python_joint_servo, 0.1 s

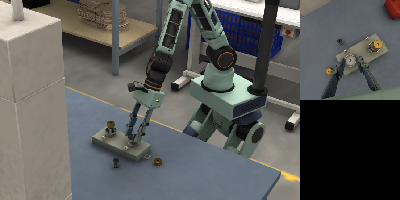R joints 22 25 45 114 -48 30 -130, 561 127 79, 43 4 -90, 10 -100 0, 41. Torso joints 322. Base. Camera 1388 1325 1068, -52 -69 -50, -81 58 3
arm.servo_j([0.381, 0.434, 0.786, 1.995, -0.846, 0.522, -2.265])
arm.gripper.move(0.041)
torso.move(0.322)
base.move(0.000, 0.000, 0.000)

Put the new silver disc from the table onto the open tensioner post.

arm.servo_j([0.361, 0.445, 0.762, 2.004, -0.875, 0.503, -2.236])
arm.gripper.move(0.033)
